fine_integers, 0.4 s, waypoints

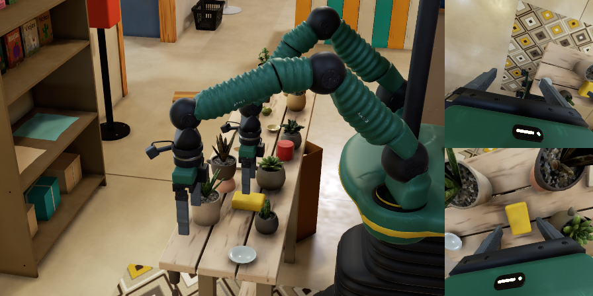R 476 -93 88, 0 0 -100, -3 -100 0, 86. L 551 364 262, 0 -1 -100, 0 -100 1, 110. Base. Camera 253 1515 1065, 17 -87 -47, -98 -19 0
47619,-9250,8843,31394,-533,-15,8650,55073,36432,26152,31362,-24,-61,11000,0,0,0

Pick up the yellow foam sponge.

47633,-9303,8850,31406,-527,-12,8650,55115,36756,26169,31423,-1,-36,11000,-1,0,2
